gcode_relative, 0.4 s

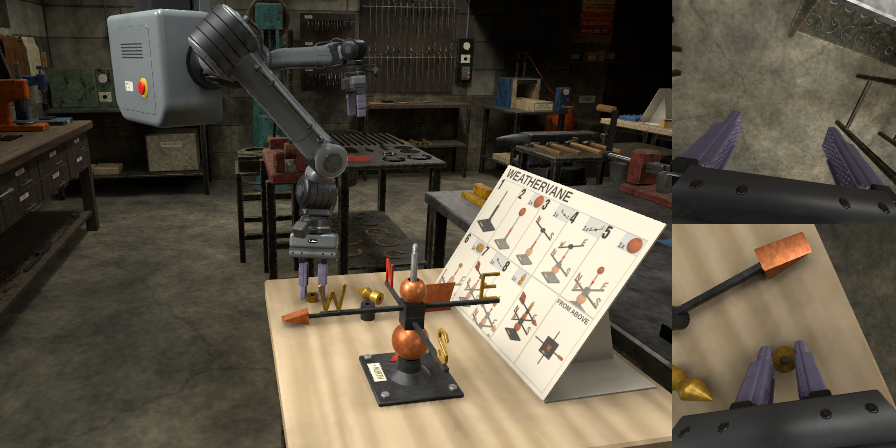R -4 -606 17, -21 -20 -96, -68 73 0, 26. L 662 -28 295, 3 -7 -100, -42 -91 5, 94. Base. Camera -629 -1384 480, 63 71 -30, 75 -66 1

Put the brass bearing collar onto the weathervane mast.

T1 G91 G1 X-1.2 Y-4.2 Z11.0 A0.0 B0.0 C0.0 S0.3
